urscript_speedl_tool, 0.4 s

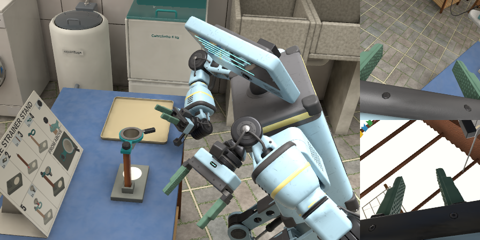R -37 900 1264, -75 -59 -30, 40 -3 -92, 50. L 35 700 634, -65 56 -51, -62 1 79, 110. Base. Camera 1091, 2 59 80, 100 -3 0

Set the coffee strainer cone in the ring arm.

speedl(in_tool([0.001, -0.011, 0.000, 0.00, 0.00, 0.00]), a=5) # right
rq_move(140) # right
speedl(in_tool([0.000, 0.000, 0.000, 0.00, 0.00, 0.00]), a=5) # left
rq_move(0) # left
set_base([0.000, 0.000, 0.000])
